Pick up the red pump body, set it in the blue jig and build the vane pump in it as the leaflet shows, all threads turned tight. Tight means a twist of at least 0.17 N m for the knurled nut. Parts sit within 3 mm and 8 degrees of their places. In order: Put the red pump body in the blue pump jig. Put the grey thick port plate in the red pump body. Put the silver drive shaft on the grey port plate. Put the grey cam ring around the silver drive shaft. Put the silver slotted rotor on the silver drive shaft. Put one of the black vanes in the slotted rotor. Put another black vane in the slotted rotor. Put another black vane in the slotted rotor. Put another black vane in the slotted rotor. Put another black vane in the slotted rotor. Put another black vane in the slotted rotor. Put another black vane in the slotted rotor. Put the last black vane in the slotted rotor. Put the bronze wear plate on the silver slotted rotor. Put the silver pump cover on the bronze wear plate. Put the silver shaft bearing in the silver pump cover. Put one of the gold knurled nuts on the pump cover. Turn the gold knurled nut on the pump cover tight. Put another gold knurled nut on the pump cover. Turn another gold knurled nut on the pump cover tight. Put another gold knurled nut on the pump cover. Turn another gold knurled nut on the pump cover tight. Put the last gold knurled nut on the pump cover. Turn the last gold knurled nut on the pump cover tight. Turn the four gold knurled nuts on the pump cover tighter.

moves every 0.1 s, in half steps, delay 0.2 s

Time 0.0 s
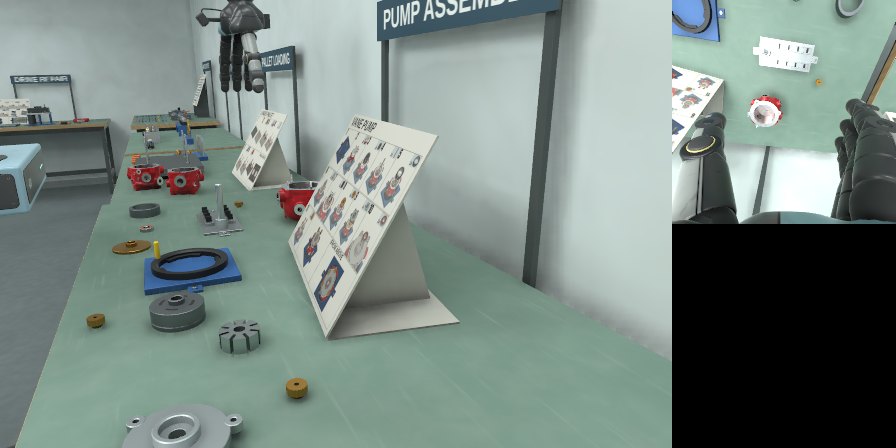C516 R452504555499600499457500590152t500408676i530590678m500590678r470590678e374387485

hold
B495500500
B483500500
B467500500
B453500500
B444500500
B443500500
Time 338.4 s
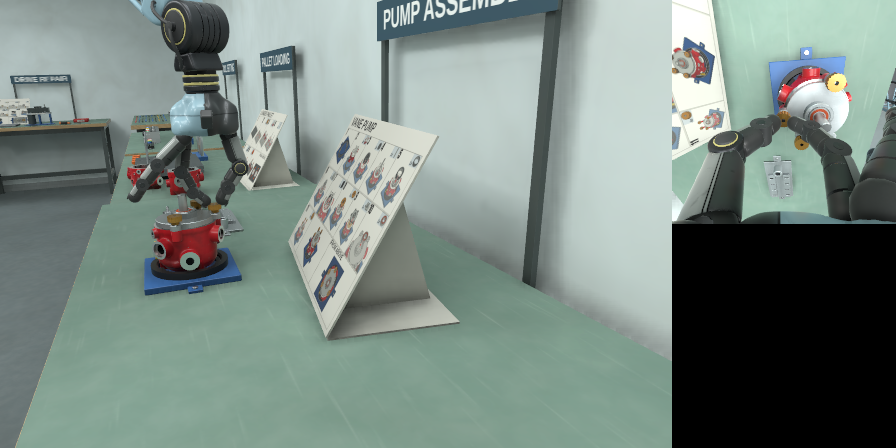C516 R448550470500600500405500470007t500484677i530626655m500515679r470626655e365417518

R503498500499396499500t500497497m500504499
R501498501500396500500t500498498m500503498e500470449
R500498500500396500500t500499500
R500498500500396500500m500499500
R500498500500398500500
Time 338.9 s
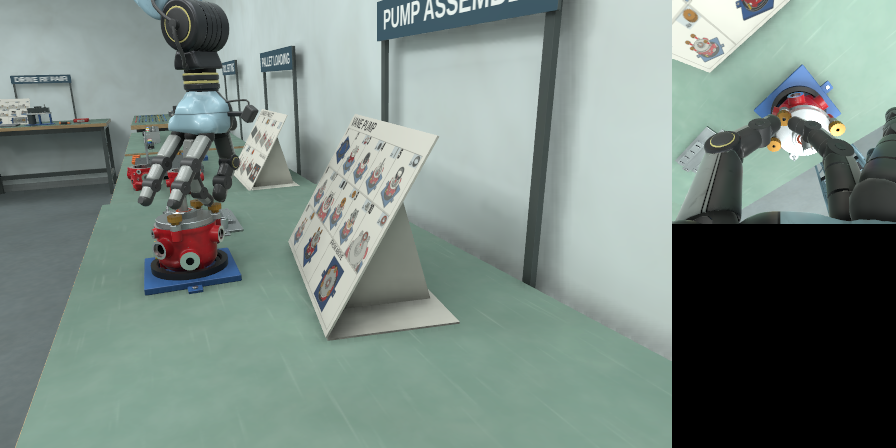C516 R448550470500600500466500406010t500483675i530626655m500516678r470626655e365408504

R500500500500398500500
R500500500500398500500
R499500499499398499500
R500498497500398500500
R500500500500396500500e505490461
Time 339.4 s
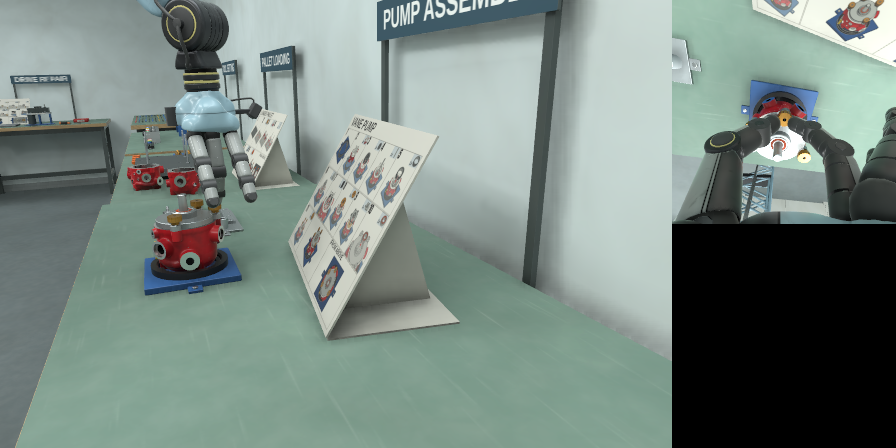C516 R448550470500600500554500416009t500483676i530626655m500515678r470626655e366402490

R501500501500396500500
R499500501500398500500
R499500499500398500500
R500500497500398500500
R500500500499396499500
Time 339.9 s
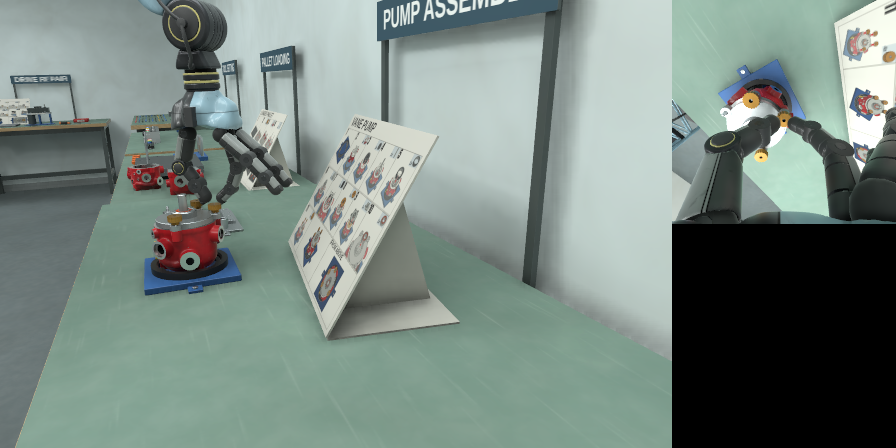C516 R448549470500600500600500492009t500483676i530626655m500515678r470626655e366399479

R500500500499398499500
R500500500500400500500
R500500500499402501500
R500500500499402501500
R499500501500400500500
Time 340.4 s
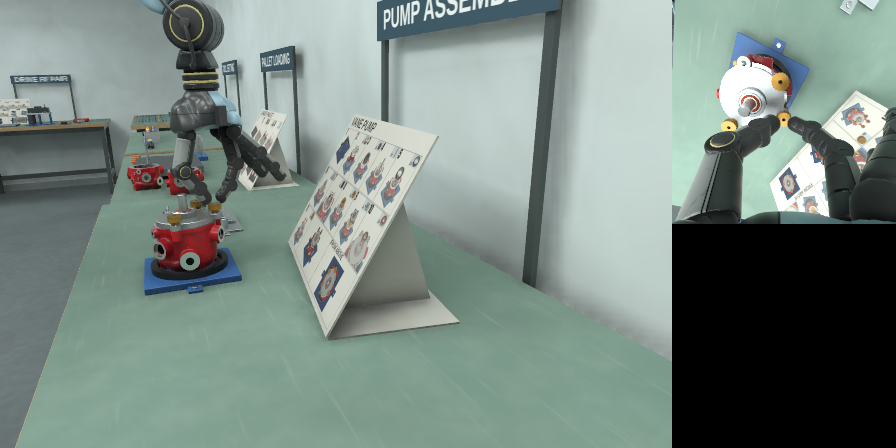C516 R448549470500600500568500574009t500483676i530626655m500515678r470626655e367397469

R500500500500400500500
R500500497500402500500e503498473
R500500500500402500500
R500504500500402500500
R499508499500406500500
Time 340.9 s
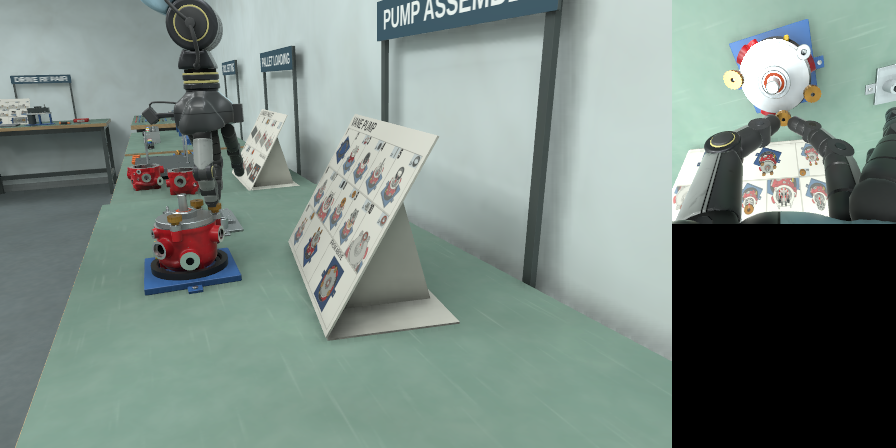C516 R448549470500600500486500599009t500483676i530626655m500515678r470626655e368397461

R499508499500464500500
R500508500500540500500
R501508501500590500500m500499500
R501506501500604500500t500501501
R500506500500606500500m500498501
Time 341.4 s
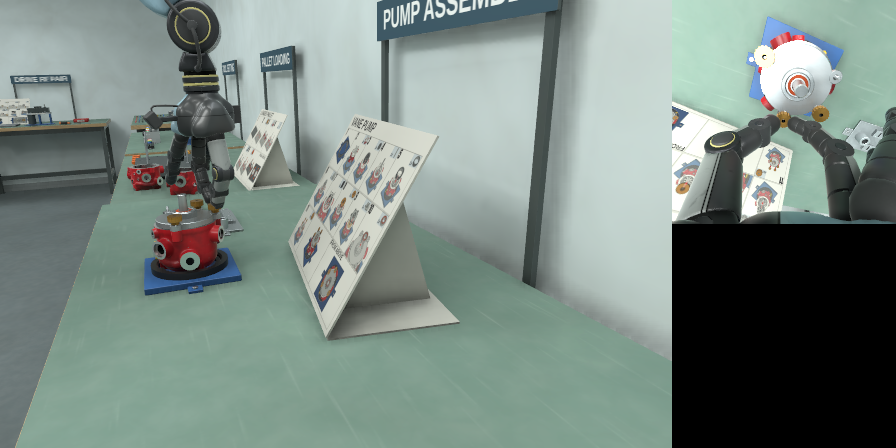C516 R448551470500600500446500584009t500483676i530626655m500515678r470626655e370397457

R500506500500606500500
R500506500501606499500t500501501
R500506500501608499500t500501500m500497501
R500508500501608501500e499508547
R500508500501606501500
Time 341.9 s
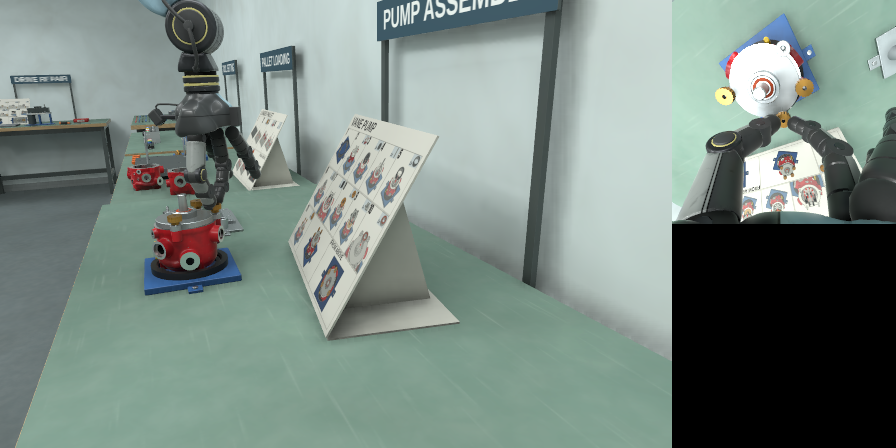C516 R448550470500600500532500595008t500483676i530626655m500515679r470626655e368397465

R500508500500606500500t500500499m500500498
R499508499500606500500m500501498
R499508499501608501500t500500498m500503498
R500506500501608501500m500501498
R500504500500606500500m500499500
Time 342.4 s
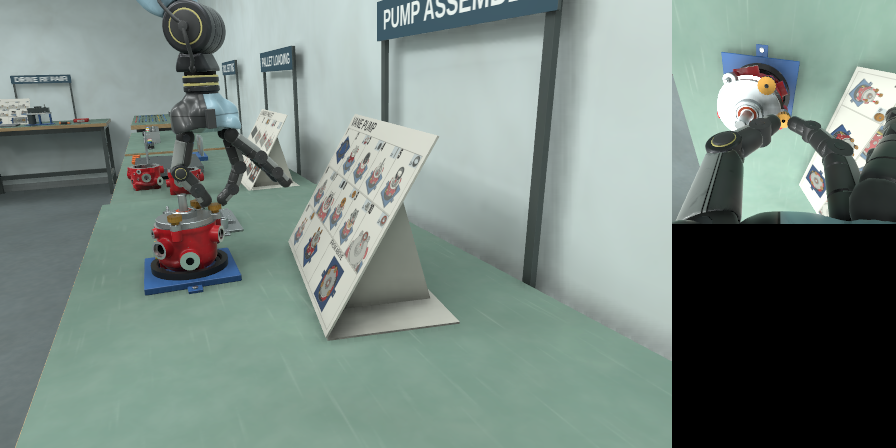C516 R449551470500600500595500532009t500483676i530626655m500515678r470626655e367399475

R500504500500606500500t500499501m500497501
R500504500500606500500e497514554
R500504500500606500500t500500502m500498501
R499504501500606500500t500501502m500497501
R499504501500606500500t500502502
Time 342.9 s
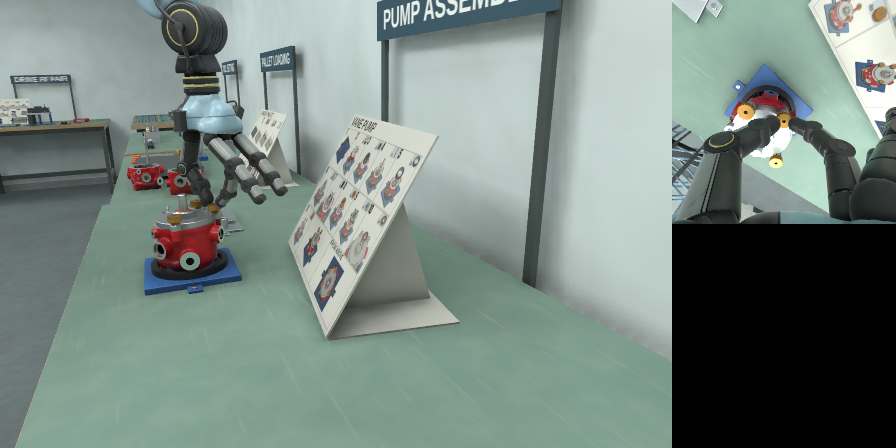C516 R449551469500600500583500444010t500483675i530626655m500516678r470626655e367401486

R499506501500606500500m500495501
R499506501501606501500m500495500
R499508501501606501500t500501499m500494499e501530561
R499508501500608500500
R500508503500606500500t500500498m500500498
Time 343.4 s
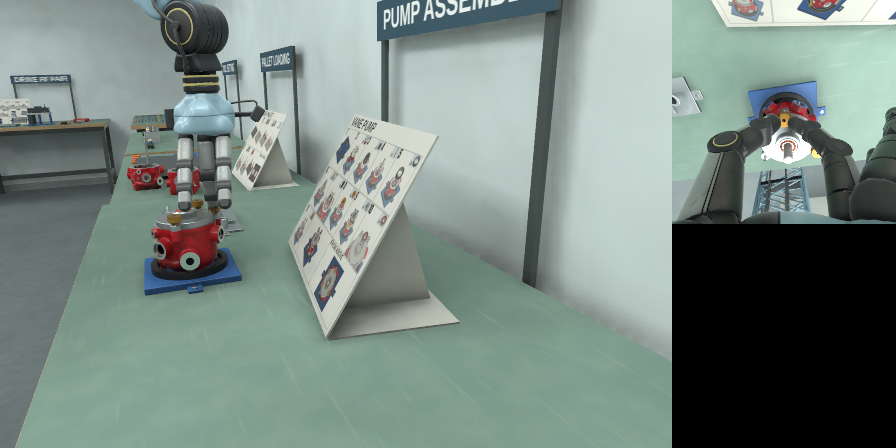C516 R448550469500600500506500400008t500484677i530626655m500515680r470626655e366405498

R500508503500606500500t500500498m500501498
R500508503501606499500t500500497m500503498
R500506503501604499500t500501498m500501499
R500504503501600501500m500499500e502544560
R501502501501570501500t500502501m500497501
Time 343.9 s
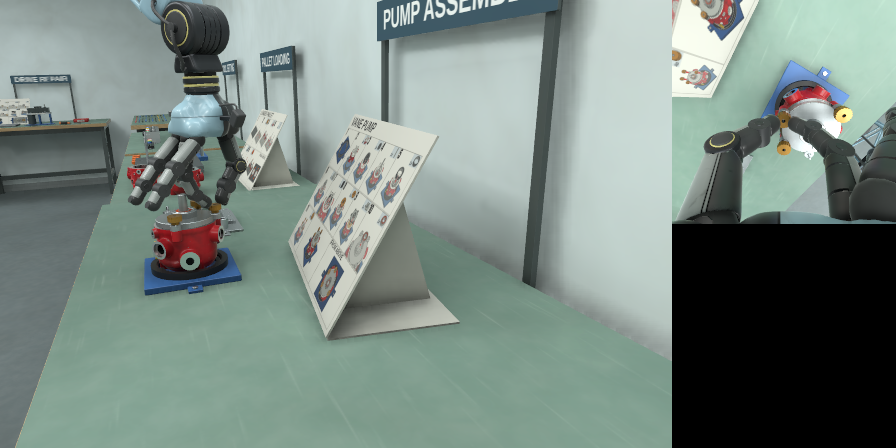C516 R448551469500600500424500435010t500483675i530626655m500516677r470626655e365413513

R500504506500534500500
R498504504
Rt500499501m500500501
Rt500499502m500500502
R500504503501486499500
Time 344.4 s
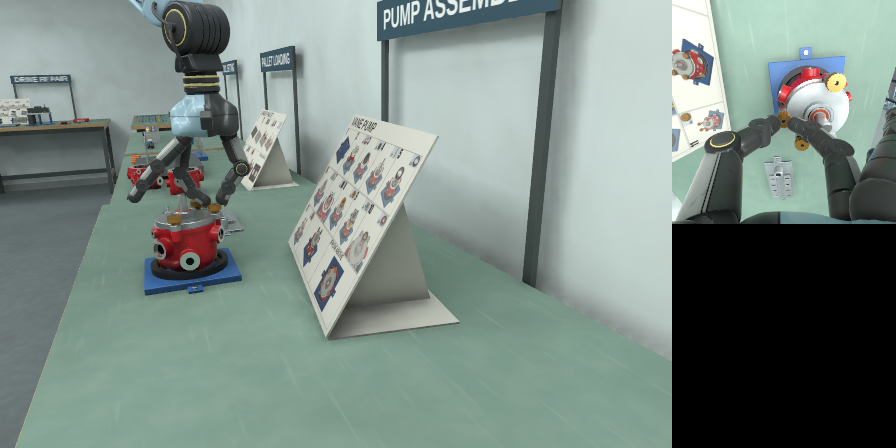C516 R448551469499600500402499478007t500484675i530626655m500514677r470626655e366419521

R500498503500448500500t500499502m500501502
R500494503500416500500
R501494501500400500500m500502501
R501496499500396500500t500500499
R501496499499396499500t500501498m500500499e499466448
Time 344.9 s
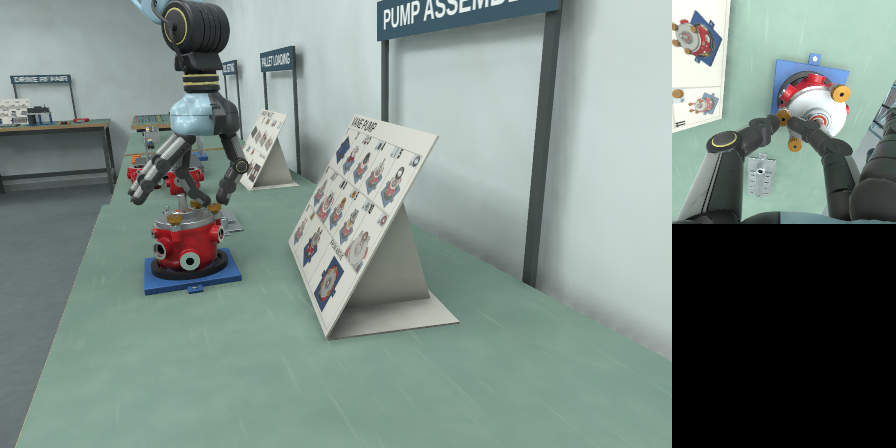C516 R448550470499600500414499449009t500482677i530626655m500515679r470626655e365415516

R501498501499396499500
R499498501500398500500m500499499
R500500500500398500500
R501500499500398500500
R500500500500396500500
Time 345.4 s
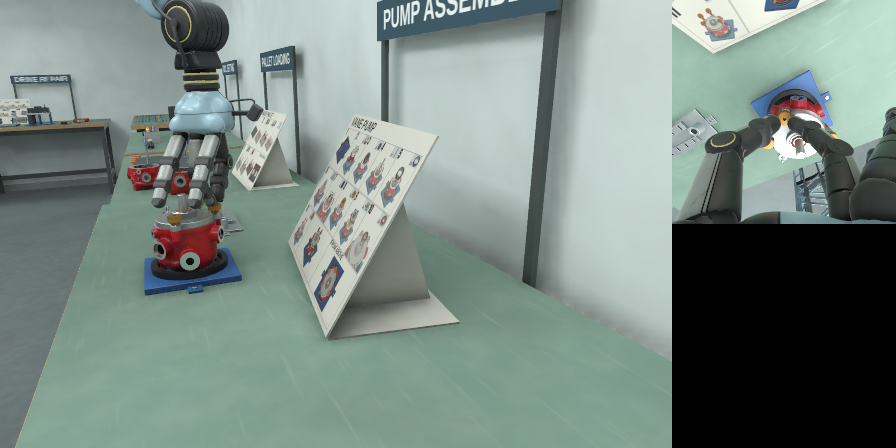C516 R448550470500600500489499401008t500483676i530626655m500515679r470626655e365407502

R500498500500396500500e501484453
R499498499500398500500
R500500500500398500500
R500500500500398500500
R501500499500396500500
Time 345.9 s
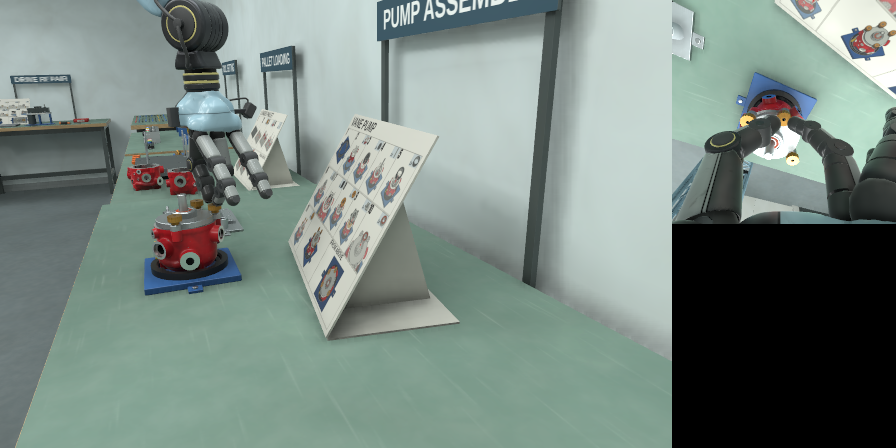C516 R448550470500600500572500431008t500483676i530626655m500515678r470626655e366402489

R500498500500396500500
R500500500500398500500
R500500500500398500500
R500500500499398499500
R500500500499398499500
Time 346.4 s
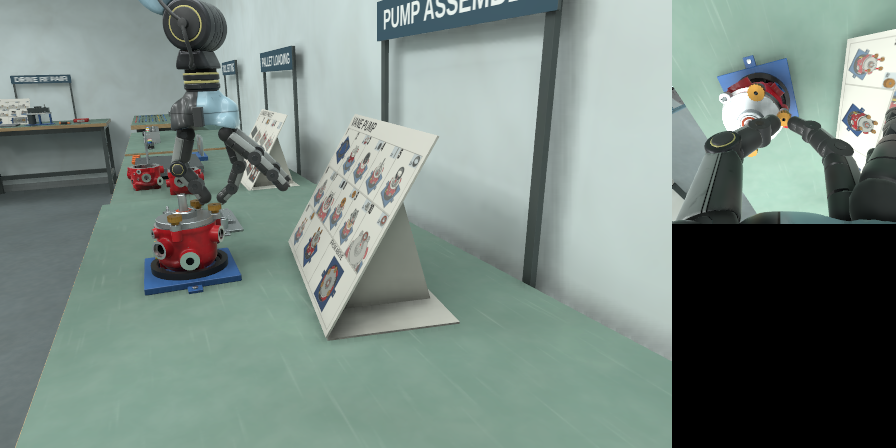C516 R449550470500600500599500516008t500483676i530626655m500515678r470626655e367399477

R499500499500400500500e503496470
R499500499500402500500
R500500500499402501500
R500500500499402501500
R500500500500402500500
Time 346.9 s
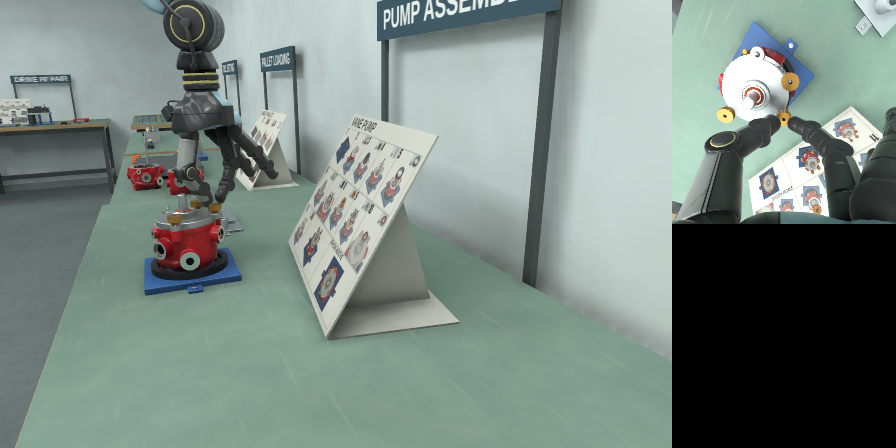C516 R448550470500600500549500587008t500483676i530626655m500515678r470626655e367397468

R500500500500402500500
R500502500500400500500
R500506500500400500500
R500508500500420500500
R499506499500488500500
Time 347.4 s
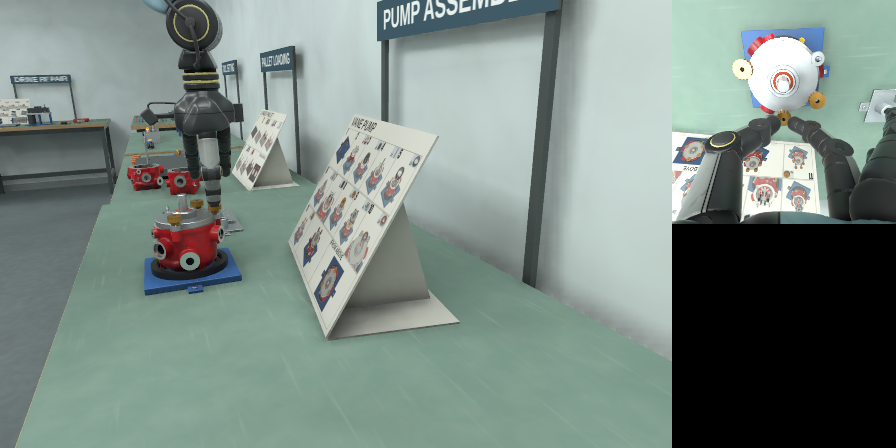C516 R448550470500600500464500593008t500483676i530626655m500515678r470626655e369397459

R500508500500556500500
R500508500500596500500t500500501
R500508500500606500500m500499500
R500506500500608500500e497502545
R500506500500606500500t500500501
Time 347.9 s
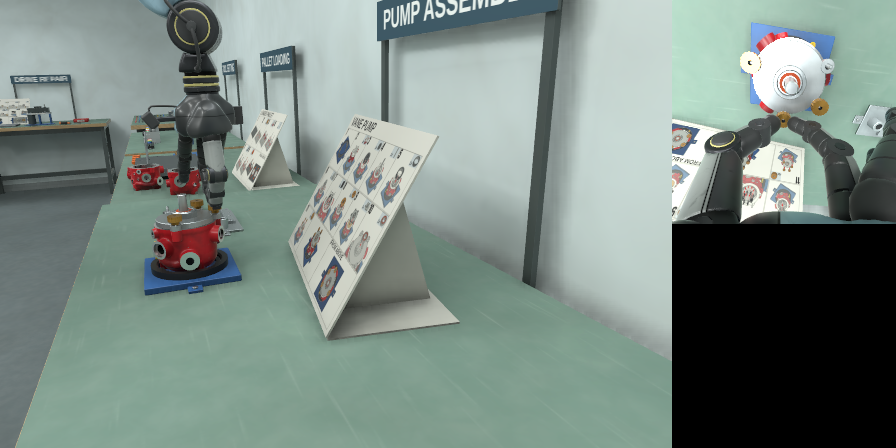C516 R448551470500600500465500594008t500483676i530626655m500515678r470626655e369398459

R500508500500606500500
R501506499501608499500
R500506500501608499500
R500508500500606500500
R500508500501606501500
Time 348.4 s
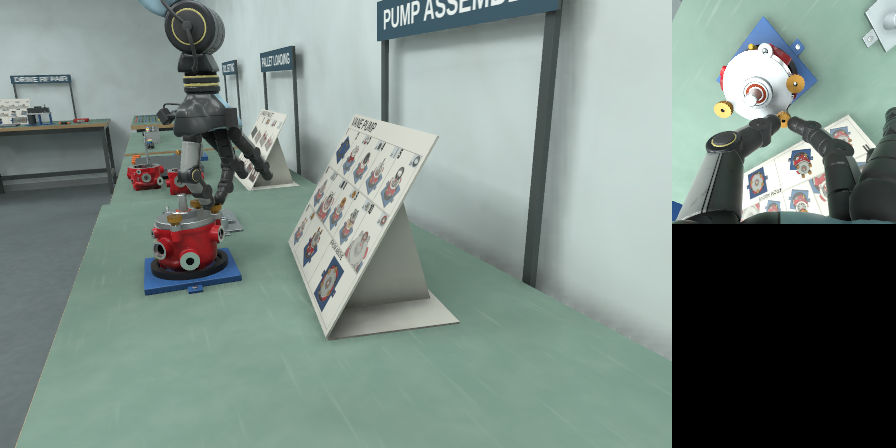C516 R449551470500600500554500584008t500483676i530626655m500515678r470626655e368398469

R500508500501606501500e500510548
R500508500500606500500
R500508500500606500500
R499506499500608500500
R499508499500608500500
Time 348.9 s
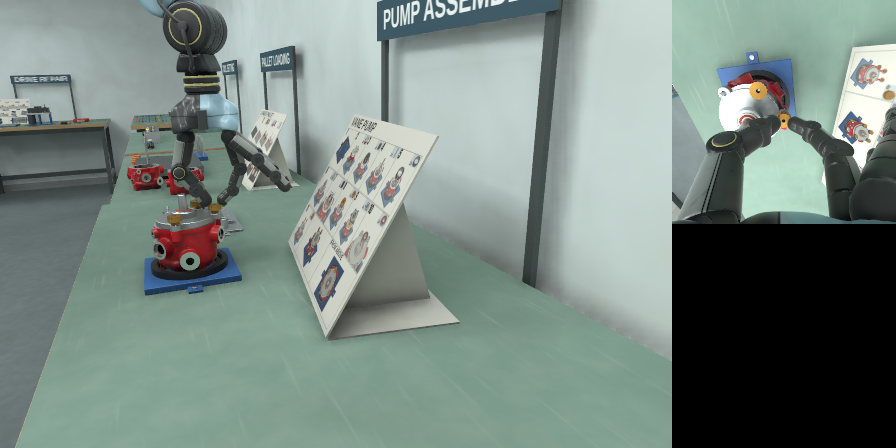C516 R449551470500600500600500509008t500483676i530626655m500515678r470626655e368399479

R499508501500606500500
R499506501500606500500
R499508501500606500500e497522556
R499508501500606500500e498524558
R499506501500606500500e498526558
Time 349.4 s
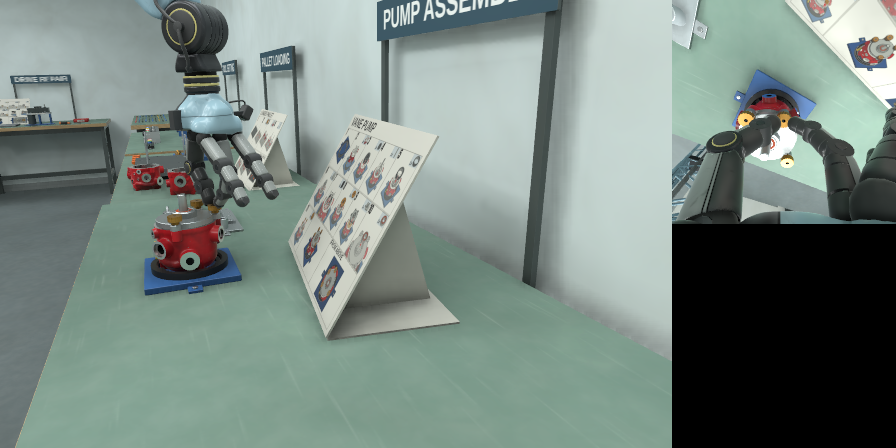C516 R449551470500600500567500426008t500484676i530626655m500515678r470626655e367402490

R499508501503606500500
R499508501503606500500
R499506501500606500500e501534564
R500506503499606501500t500499499
R500506503500606500500t500499498
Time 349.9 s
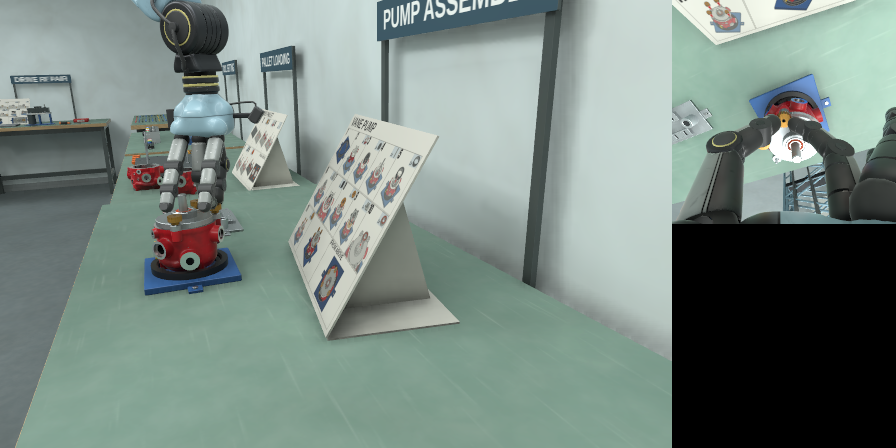C516 R448551469500600501482501402008t500484676i530626655m500515678r470626655e366408503

R499506501503606500500m500498500
R500506503503604500500m500497501e499546559
R501506504500594500500
R501506504500558500500t500501501
R501506504500524500500m500501500
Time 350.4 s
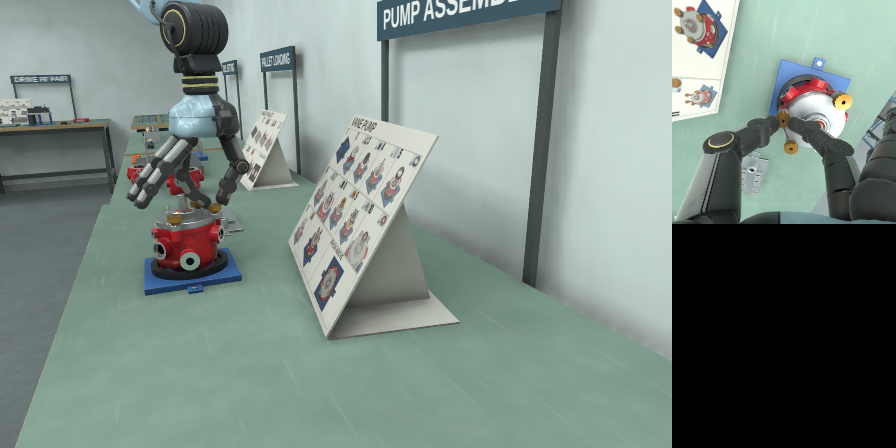C516 R448551469500600500411500454009t500482675i530626655m500514678r470626655e366417518

Rt500501502m500502500
Rt500502501m500503499
Rt500502502m500503500
R501502501501476499500
R500496500500436500500m500501501
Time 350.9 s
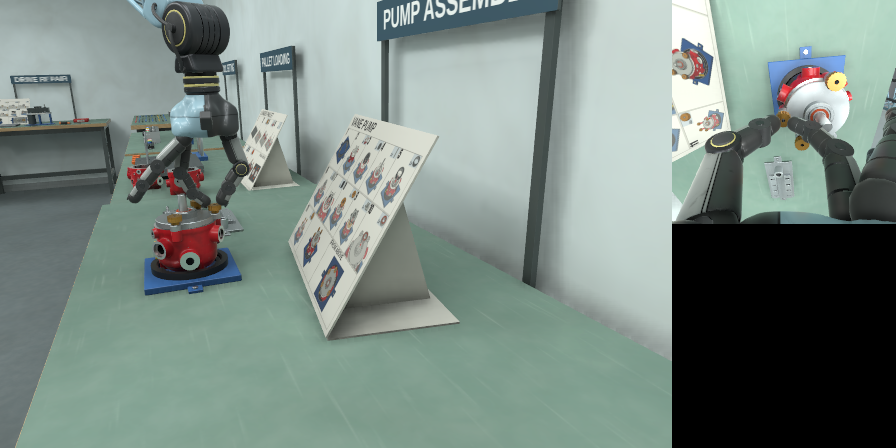C516 R448551470499600500402499478008t500483676i530626655m500515678r470626655e365421522

R499492499500406500500t500499500m500499502
R499494501500398500500t500498499m500497502
R499496501500396500500t500497497m500498500
R500498500499396499500t500498498e500466449
R501498499499396499500t500500499
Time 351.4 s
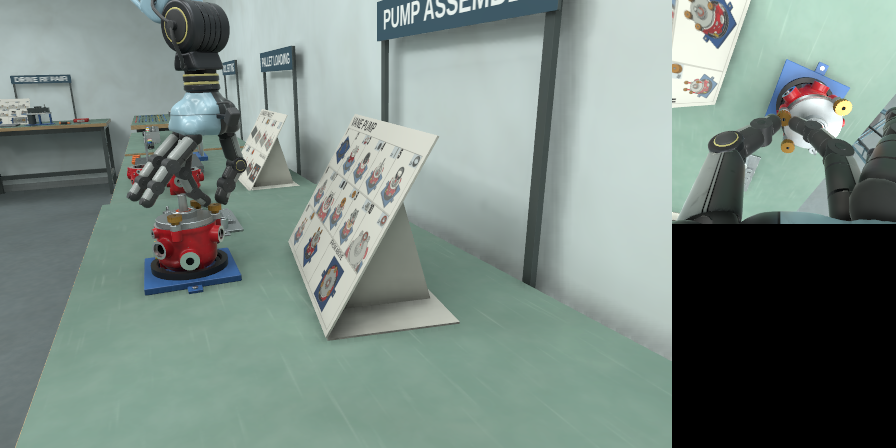C516 R448550470500600500429500430009t500484677i530626655m500516679r470626655e365413513

R500498500500398500500
R501498501500398500500t500501501
R501500499500398500500
R500500500500398500500
R500500500500398500500
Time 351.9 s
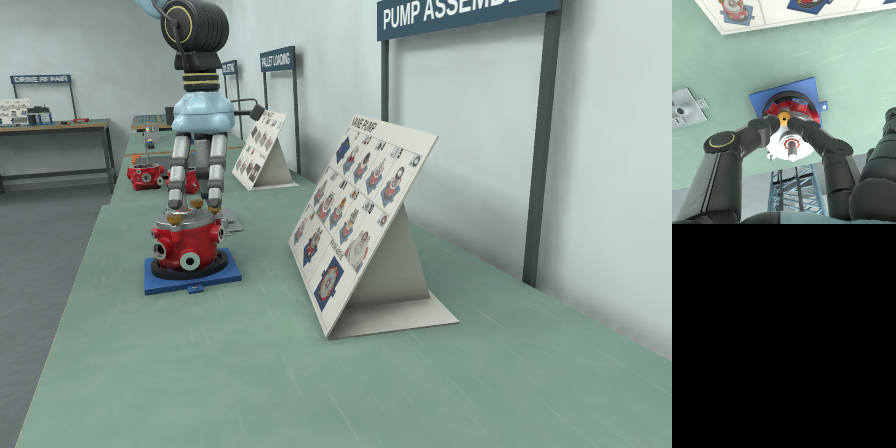C516 R448550470500600500513500401008t500483675i530626655m500514678r470626655e365405499

R500500500499396499500
R500498500499396499500e501486459
R500498500500398500500
R500500500499398501500
R499500499500398500500
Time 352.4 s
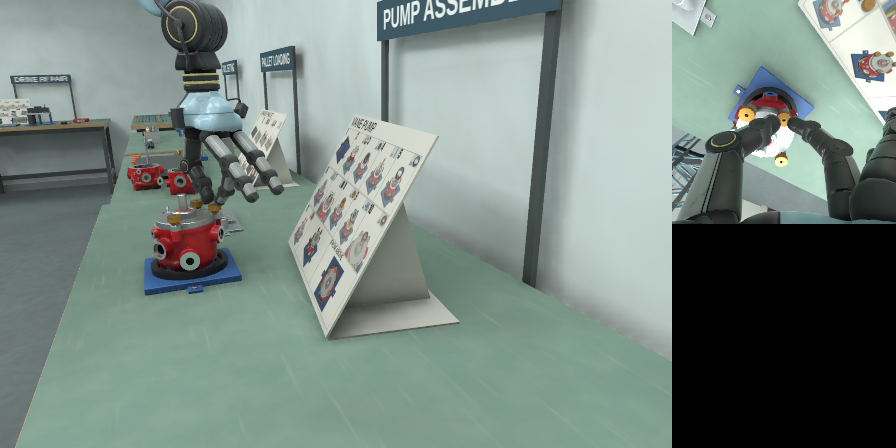C516 R449550470500600500587499450008t500483676i530626655m500515678r470626655e366401486

R500500500500396500500
R500500500500396500500
R500500500500398500500
R499500499500398500500
R499500499500398500500
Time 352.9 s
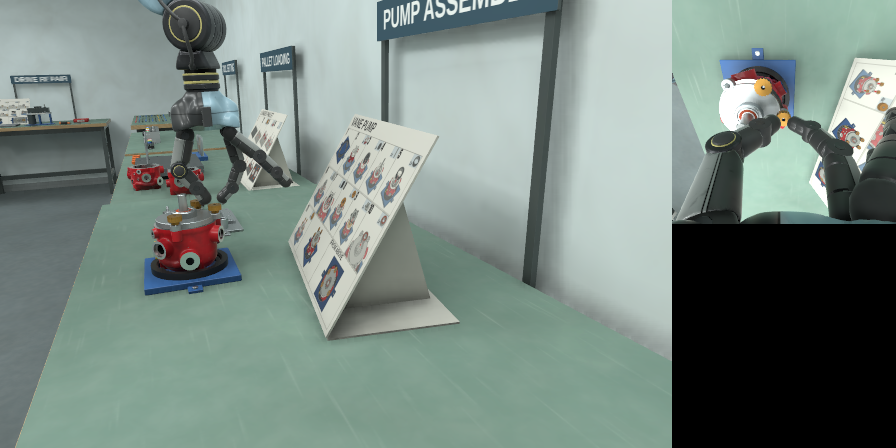C516 R449550470500600500592500539008t500483676i530626655m500515678r470626655e367398475

R500500500500398500500e503498470
R500500500499400499500
R500500500499402499500
R499500499499402501500
R500500500499402501500
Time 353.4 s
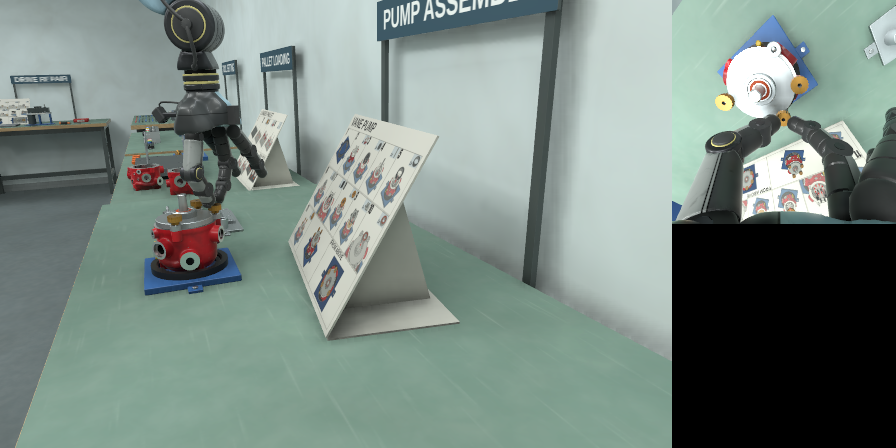C516 R448550470500600500526500596008t500483676i530626655m500515678r470626655e368397467

R500504500500400500500
R500506500500400500500
R501508499500444500500
R501508501500522500500
R500508500500582500500
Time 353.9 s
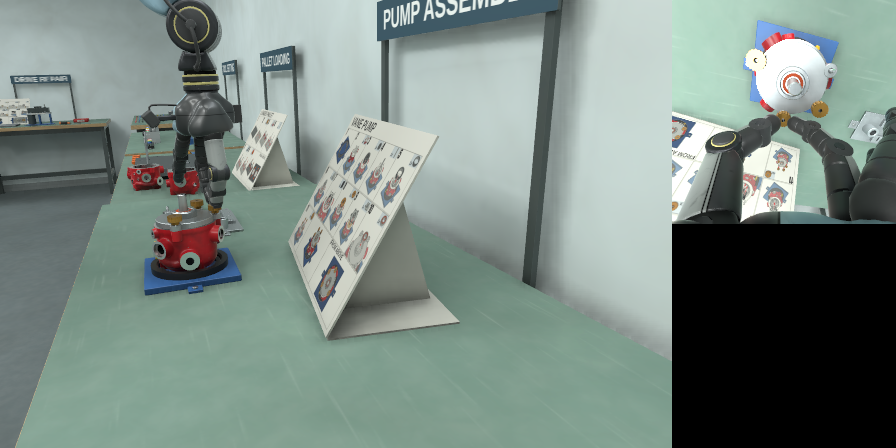C516 R448550470500600500442500582008t500483676i530626655m500515678r470626655e369397458

R500508500501604499500m500499500
R500506500501608499500
R500506500500608500500e497504545
R500508500501606501500t500500499
R500506500501606501500
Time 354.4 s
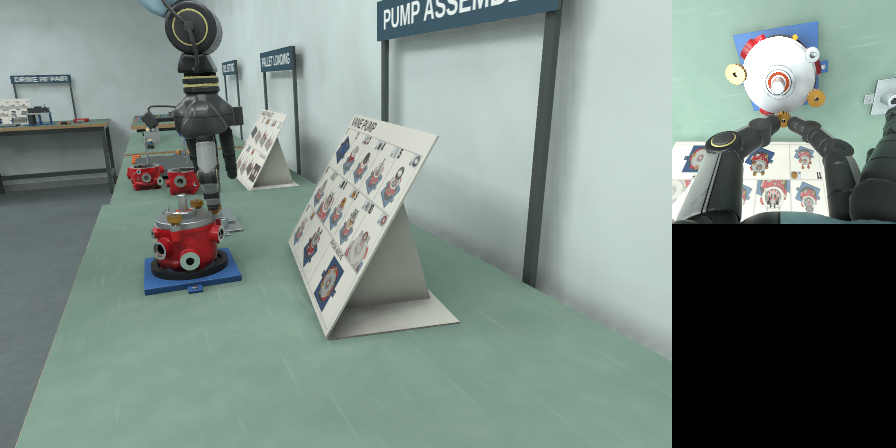C516 R448551470501600500492500600008t500483676i530626655m500515678r470626655e369397462

R499506499500608500500
R500506500500608500500
R500506500500606500500t500500501e499508547
R499506499501606501500t500501502m500500501
R500506500501606501500
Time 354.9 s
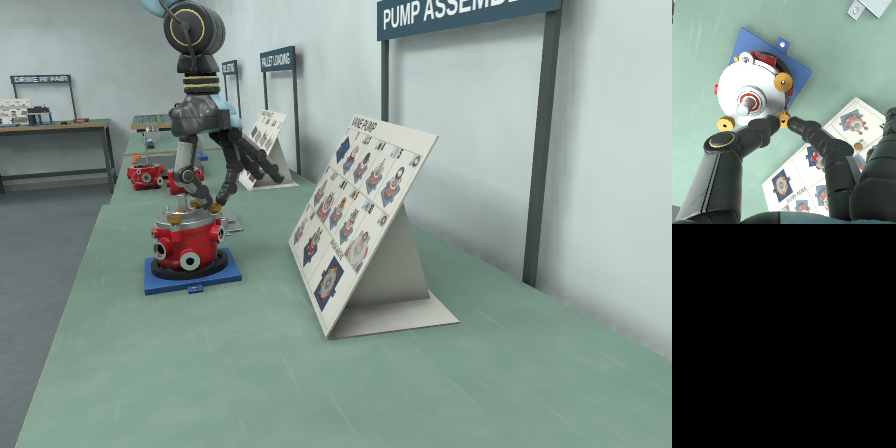C516 R449551470500600500575500566008t500483675i530626655m500514678r470626655e368398472

R499506499500606500500t500502502
R500506500500606500500m500500501
R500508500500608500500t500501500e498516552
R500508500500608500500e500518557
R500508500500606500500e498520555
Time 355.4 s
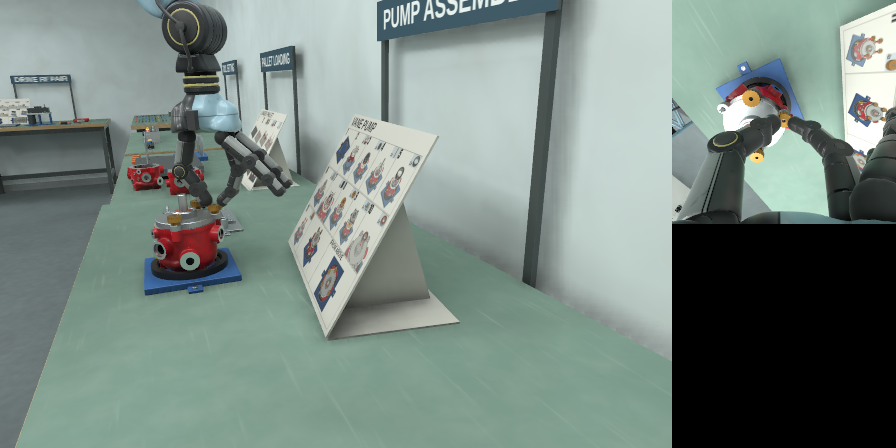C516 R449551470500600500598500481008t500484677i530626655m500515679r470626655e367400483

R500508500500606500500e500522554
R500508500500606500500e498524555
R501508501500606500500e500524557
R501506501500606500500e500528557
R500508500501608499500
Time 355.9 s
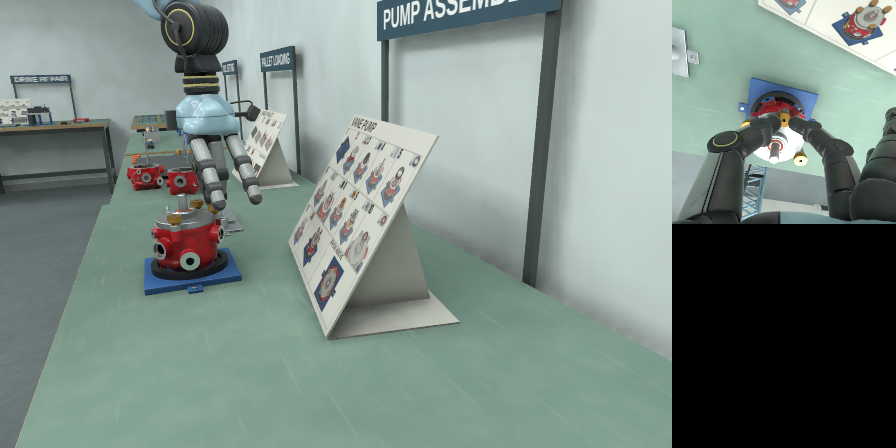C516 R448551469500600500545500411009t500484677i530626655m500516679r470626655e366404495

R500506500501608499500
R500506500500606500500e501536564
R501506501500606500500
R501506501500606500500t500500499m500496498
R500506500500606500500t500500498m500494497
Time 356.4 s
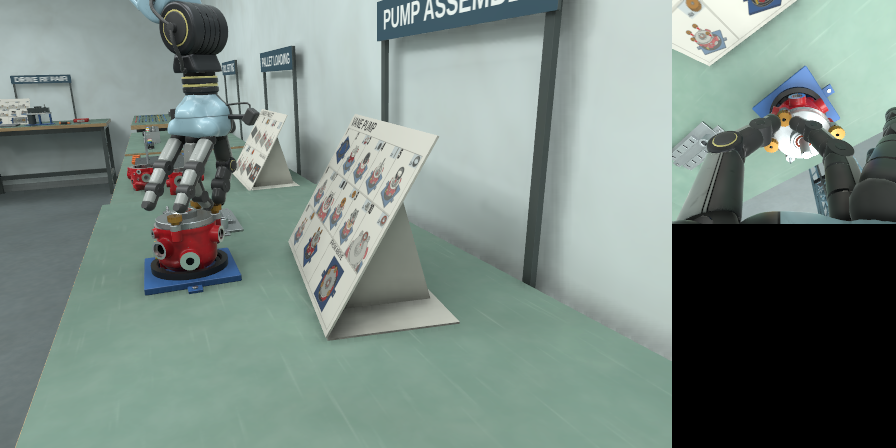C516 R448551470500600500456500410011t500483677i530626655m500517680r470626655e366411509

R500506500500604500500t500500497m500493496e502548560
R503506500500578500500t500501497m500492496
R501506501501540499500t500502497m500493497
R501506501501512499500t500502499m500495499
hold
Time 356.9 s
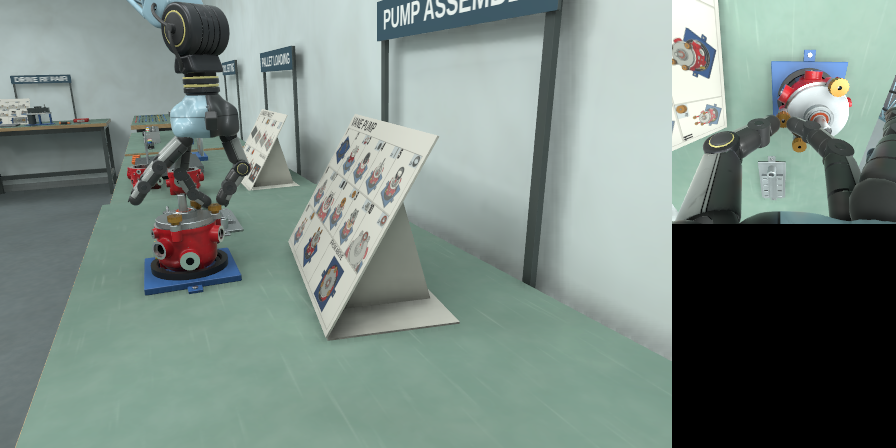C516 R448551469499600500404499474007t500483675i530626655m500513677r470626655e366421522

hold
R501492504
R501480504
R503468503t500499502m500503502
R500466500m500505502
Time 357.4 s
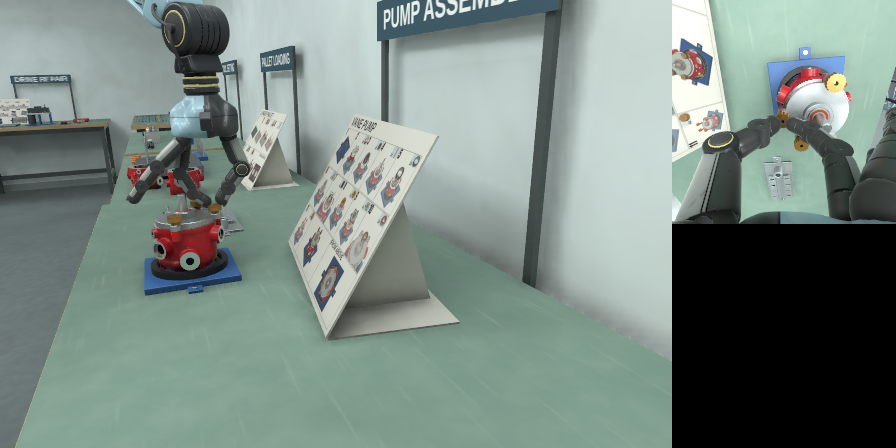C516 R448551469499600500402499478005t500484674i530626655m500512677r470626655e366421523

R500478500t500499502m500505502
hold
hold
hold
hold
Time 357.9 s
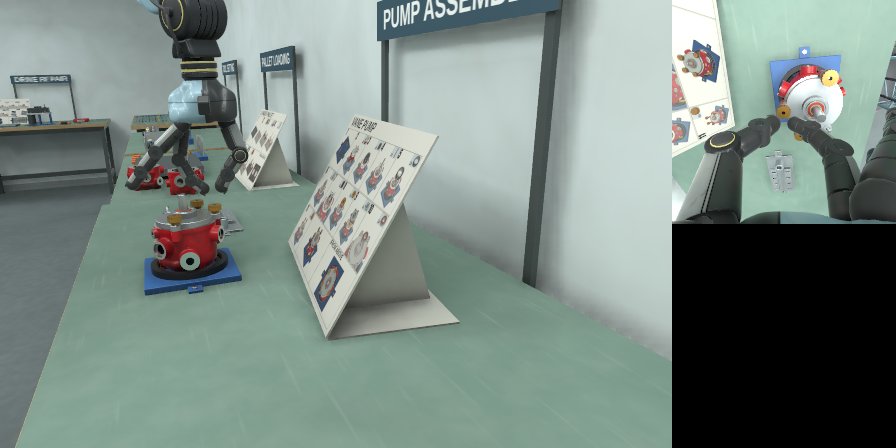C516 R448545470500600500402500478009t500483676i530626655m500515678r470626655e362418522

B504500500
B516500500
B530500500
B538500502
B534500503
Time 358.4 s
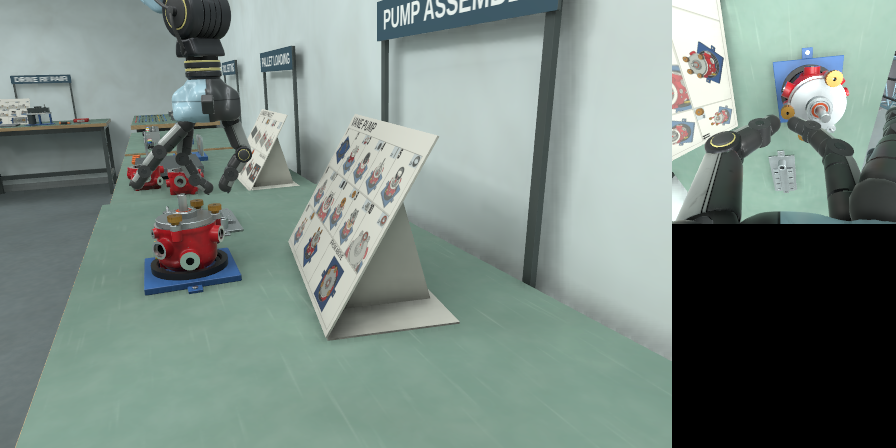C516 R451545470500600500402501479008t500483676i530626655m500515678r470626655e365418523

B520500503
hold
hold
hold
hold
